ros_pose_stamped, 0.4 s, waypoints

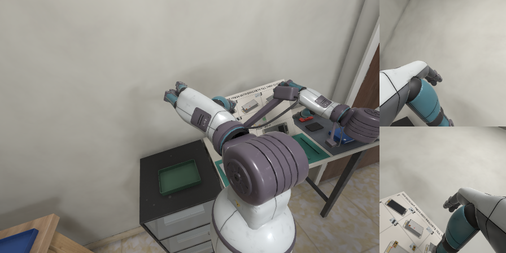R 692 -224 274, 84 -21 -51, 54 16 82, 119, tips 21 -14 152, 30 130 154, 6 130 154. L 685 173 506, 71 -62 -34, -70 -59 -40, 119, tips 21 13 152, 30 -130 154, 6 -130 154. Camera 353 385 729, 72 -32 -61, -55 -81 -21
right_pose: {position: {x: 0.6915, y: -0.2243, z: 0.2738}, orientation: {x: 0.598, y: 0.629, z: 0.244, w: 0.432}}
right_gripper: {position: 0.1190}
right_thumb: {thumb_x: 0.0213, thumb_y: -0.0137, thumb_z: 0.1519}
right_index: {index_x: 0.0299, index_y: 0.1297, index_z: 0.1536}
right_middle: {middle_x: 0.0058, middle_y: 0.1304, middle_z: 0.1545}
left_pose: {position: {x: 0.6853, y: 0.1734, z: 0.5062}, orientation: {x: 0.688, y: -0.445, z: 0.567, w: 0.080}}
left_gripper: {position: 0.1190}
left_thumb: {thumb_x: 0.0214, thumb_y: 0.0135, thumb_z: 0.1519}
left_index: {index_x: 0.0299, index_y: -0.1296, index_z: 0.1536}
left_middle: {middle_x: 0.0058, middle_y: -0.1301, middle_z: 0.1545}

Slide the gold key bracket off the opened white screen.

right_pose: {position: {x: 0.6420, y: -0.2330, z: 0.1485}, orientation: {x: 0.747, y: 0.600, z: 0.155, w: 0.241}}
right_thumb: {thumb_x: 0.0212, thumb_y: -0.0135, thumb_z: 0.1519}
right_index: {index_x: 0.0300, index_y: 0.1295, index_z: 0.1536}
right_middle: {middle_x: 0.0057, middle_y: 0.1302, middle_z: 0.1545}
left_pose: {position: {x: 0.6853, y: 0.1734, z: 0.5063}, orientation: {x: 0.688, y: -0.445, z: 0.567, w: 0.080}}
